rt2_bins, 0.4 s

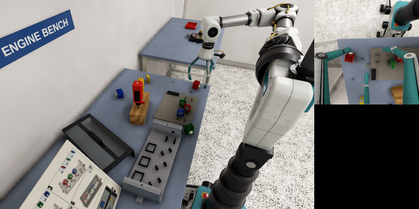R 314 -396 111, -1 0 -100, 42 91 0, 109, tips 0 -60 200, 53 30 200, -53 30 200. Base. Camera 148 557 741, 32 -68 -66, -90 -43 2

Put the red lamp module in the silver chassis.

0 138 107 123 127 127 151 147 128 141 128 118 122 128 138 122 128 128 128 128
